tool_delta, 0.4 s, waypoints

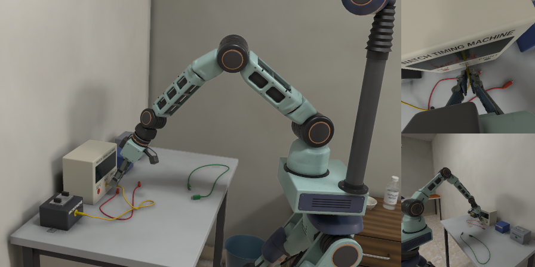R -261 670 1455, -47 88 10, 22 0 98, 8. Base. Camera 727, 2 31 95, 100 -6 0

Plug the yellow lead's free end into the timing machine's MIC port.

R504500501500500500492
